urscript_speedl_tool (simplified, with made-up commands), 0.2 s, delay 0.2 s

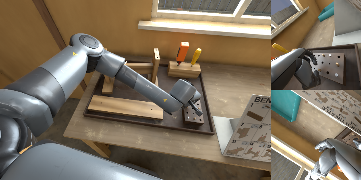R 570 222 346, 26 0 97, 0 100 0, 90, tips 17 -7 124, 28 99 125, 6 100 124, -17 101 121. L 267 556 317, 0 100 1, -81 1 -59, 8, tips 18 -29 108, 25 -63 109, 6 -44 75, -13 -40 67. Base. Camera 1460, 0 80 60, 100 0 0

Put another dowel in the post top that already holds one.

right: speedl(in_tool([0.000, 0.000, 0.000, 0.00, 0.00, 0.00]), a=5)
right: rq_move(15)
right: set_thumb([0.000, 0.000, 0.000])
right: set_index([0.000, 0.000, 0.000])
right: set_middle([0.000, 0.000, 0.000])
right: set_ring([0.000, 0.000, 0.000])
left: speedl(in_tool([0.001, 0.000, 0.044, 0.00, 0.00, 0.00]), a=5)
left: rq_move(234)
left: set_thumb([0.000, 0.000, 0.000])
left: set_index([0.000, 0.000, 0.000])
left: set_middle([0.000, 0.000, 0.000])
left: set_ring([0.000, 0.000, 0.000])
set_base([0.000, 0.000, 0.00])
